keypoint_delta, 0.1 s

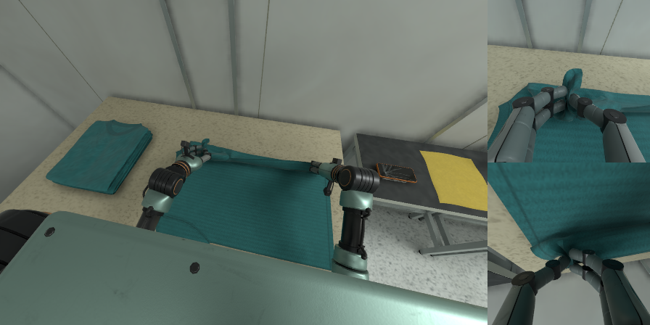R 299 590 357, -2 77 64, -98 -14 15, 0, tips 0 -8 143, 12 8 145, -12 8 145. L -165 552 410, 22 49 84, 97 -5 -22, 1, tips 0 8 142, 12 -11 145, -12 -10 145. Base. Head 12 57. Camera 648, 0 84 54, 100 0 0

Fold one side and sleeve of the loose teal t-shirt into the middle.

R499509490499497504499496504t500521487i500481491m500482491 L496524480497490507506489505t500479488i500520490m500519491 B500500500
